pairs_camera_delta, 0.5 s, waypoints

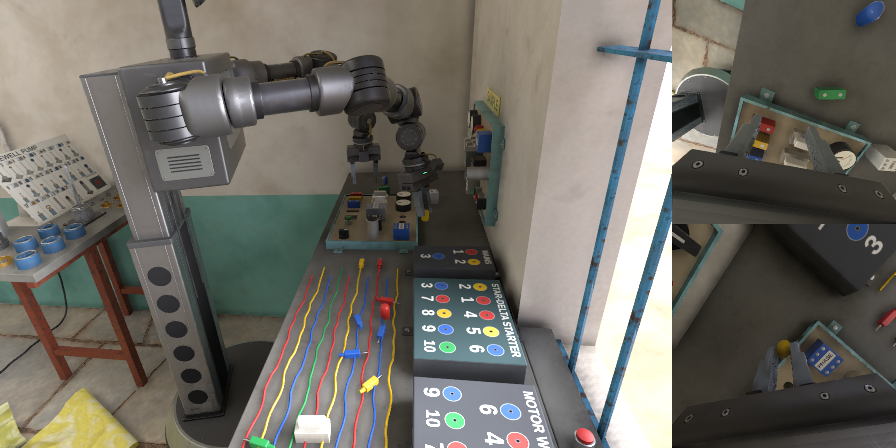R 243 -38 1116, 22 93 29, -73 35 -58, 18. L 101 -153 1402, 8 90 43, 100 -6 -7, 62. Base. Camera 555, -8 -90 -43

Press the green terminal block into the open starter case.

R: position x=-47 y=-1 z=+85 rotation rx=-0.2 ry=+1.8 rz=+1.3 grip=-9 | L: position x=+68 y=-2 z=+52 rotation rx=-1.3 ry=-12.8 rz=-6.3 grip=-1
